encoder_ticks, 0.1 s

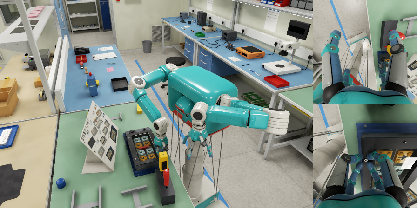R joints 98 9 -101 92 -86 62 -20, 332 57 80, 0 -1 -100, 50 -86 1, 17, tips 0 -15 123, 16 0 123, 0 15 123, -15 0 123. L joints 109 98 -92 134 -66 86 75, 302 337 311, -1 0 -100, 94 34 -1, 126, tips 0 72 124, 72 0 123, 0 -72 124, -72 0 123. Torso joints 529. Base. Camera 871 940 1071, -43 -73 -53, -86 52 -3
3166,2151,902,3093,1075,2749,1816,17,0,-15,123,16,0,123,0,15,123,-15,0,123,3286,3164,1004,3572,1299,3027,2898,126,0,72,124,72,0,123,0,-72,124,-72,0,123,529,0,0,2048

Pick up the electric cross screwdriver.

3173,2156,908,3100,1081,2754,1816,17,0,-15,123,15,0,123,0,15,123,-15,0,123,3285,3157,1005,3569,1299,3025,2896,109,0,61,123,60,0,123,0,-61,124,-59,0,123,529,0,0,2048
